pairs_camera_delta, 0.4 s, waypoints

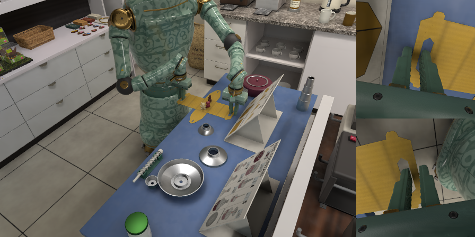R 19 -118 1417, 6 77 63, -85 -29 44, 12. L 274 -32 1282, 6 77 64, -85 -30 44, 13. Base. Camera 1486, -6 -77 -64

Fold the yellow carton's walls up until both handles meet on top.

R: position x=+1 y=+0 z=-1 grip=-6 | L: position x=+0 y=+3 z=+4 rotation rx=-0.5 ry=+0.0 rz=+0.0 grip=-7 | base forward=+0 left=+0 turn_left=+0.0
